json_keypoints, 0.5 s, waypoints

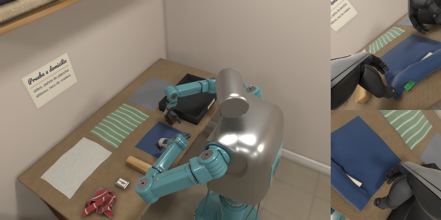R 481 -117 877, -58 0 -82, 82 0 -58, 55, tips 14 12 124, 21 81 125, 4 81 125. L 411 94 872, 7 -14 -99, -100 0 -7, 52, tips 15 -13 125, 21 -81 125, 4 -81 125. Base. Camera -122 808 2006, 43 -60 -68, -84 -55 -6
{"right": {"points": [550.5, -117.8, 974.6, 450.6, -117.5, 898.3, 511.7, -117.3, 855.0], "thumb": [14.5, 11.6, 124.0], "index": [21.0, 81.5, 125.0], "middle": [3.8, 81.4, 125.3]}, "left": {"points": [402.9, 110.0, 990.4, 375.4, 93.6, 869.3, 447.5, 93.5, 874.5], "thumb": [14.9, -13.4, 124.5], "index": [21.3, -80.5, 125.4], "middle": [4.2, -80.8, 125.3]}, "base": [0.0, 0.0, 0.000]}

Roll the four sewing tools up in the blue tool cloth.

{"right": {"points": [550.6, -117.9, 974.4, 450.6, -117.6, 898.2, 512.0, -117.4, 854.7], "thumb": [14.6, 11.3, 124.0], "index": [21.0, 81.7, 125.0], "middle": [3.9, 81.5, 125.3]}, "left": {"points": [403.6, 119.3, 995.5, 374.4, 103.1, 874.2, 449.6, 103.0, 879.5], "thumb": [15.0, -11.8, 124.5], "index": [21.3, -82.1, 125.3], "middle": [4.2, -82.3, 125.3]}, "base": [0.0, 0.1, 0.000]}
